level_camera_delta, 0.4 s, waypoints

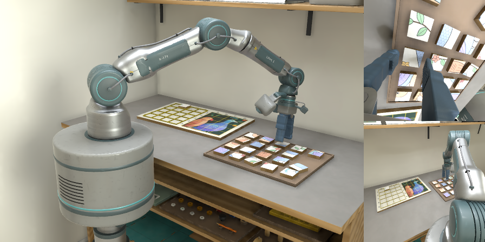R 389 600 1513, -14 98 -16, -65 -21 -73, 56. Base. Camera 652, 0 33 94, 100 0 0

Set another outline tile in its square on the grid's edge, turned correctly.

R500523502500501500501 B500500500
